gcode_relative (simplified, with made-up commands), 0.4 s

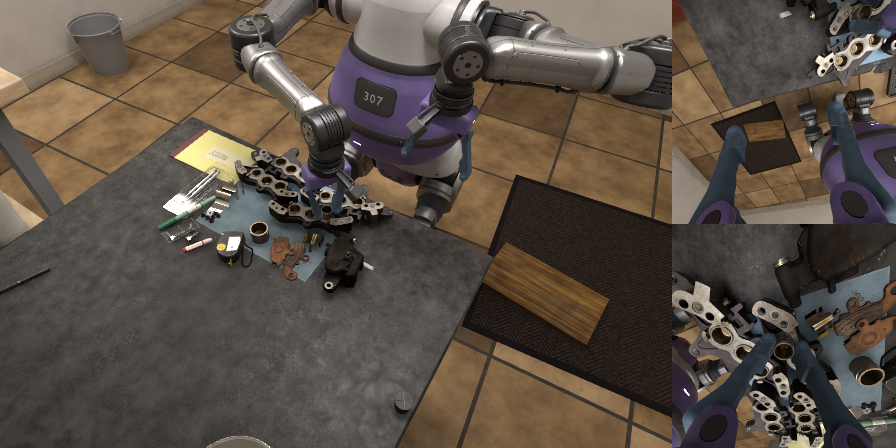R 521 92 52, 0 1 -100, 84 -54 -1, 22. L 422 265 199, 0 0 -100, 0 -100 0, 100. Camera 1040 436 740, -55 -34 -76, -54 84 2

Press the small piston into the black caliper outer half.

T1 G91 G1 X-0.8 Y0.7 Z4.2 A-0.3 B-0.3 C0.0 S37.4
